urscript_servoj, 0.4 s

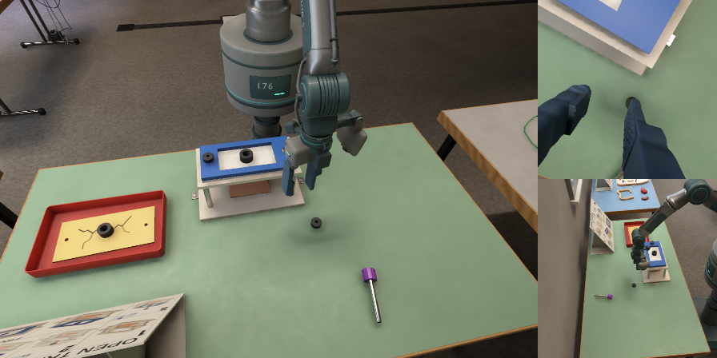R joints -5 49 90 0 41 -13, 638 55 150, 0 0 -100, -32 95 0, 44. Torso joints 251. Base. Camera 1069 -74 695, -64 5 -77, 7 100 1
servoj([-0.0907, 0.8473, 1.5731, 0.0003, 0.7191, -0.2308])
rq_move(131)
set_torso([0.251])
set_base([0.000, 0.000, 0.0000])

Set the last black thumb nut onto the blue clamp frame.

servoj([-0.1546, 1.0000, 1.4746, -0.0017, 0.6628, -0.8065])
set_base([0.000, 0.000, -0.0001])
